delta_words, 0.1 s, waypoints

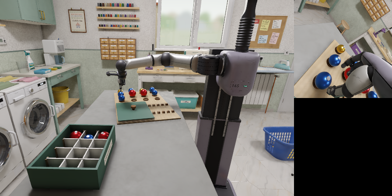R -179 327 1101, 0 100 0, -11 0 99, 34, tips 12 7 105, 13 71 106, 5 36 62, -8 34 55. Base. Camera 1315, 1 34 94, 100 -2 0

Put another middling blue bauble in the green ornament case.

R away 2 tipaway 0 close 1t500500500i500500500m500500500r500500500 B500500500
